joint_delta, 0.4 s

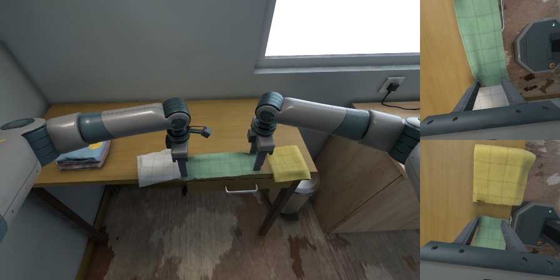R joints 67 39 -83 104 69 -86 -25, 579 -198 855, 3 -1 -100, -100 0 -3, 65. L joints 69 24 -87 101 68 -88 -13, 566 68 855, 3 0 -100, -100 0 -3, 64. Torso joints 767. Base. Head -3 49. Camera 133 -4 1489, 66 -3 -75, -5 -100 0

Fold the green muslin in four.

R501495501486502502491507 L501497501486502503489509 B500500500
